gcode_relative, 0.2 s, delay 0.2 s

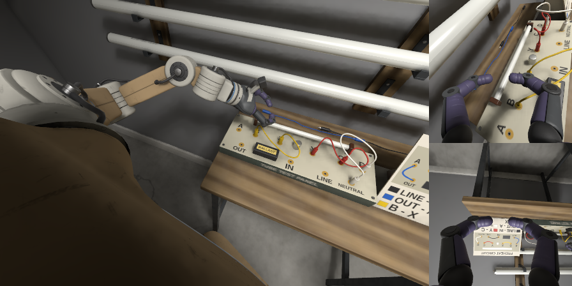R 342 -349 850, 58 27 -77, -42 91 0, 25, tips 0 -21 130, 0 21 131. L 507 238 882, 71 -47 -53, -64 -74 -20, 26, tips 0 22 130, 0 -21 131. Base. Head 46 53. Camera 78 53 1287, 42 44 -80, 72 -69 0

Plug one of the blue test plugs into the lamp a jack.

T1 G91 G1 X0.0 Y0.0 Z0.0 A0.0 B0.0 C0.0 S25.1
T2 G91 G1 X1.5 Y21.8 Z-5.8 A-3.1 B1.0 C5.1 S25.8
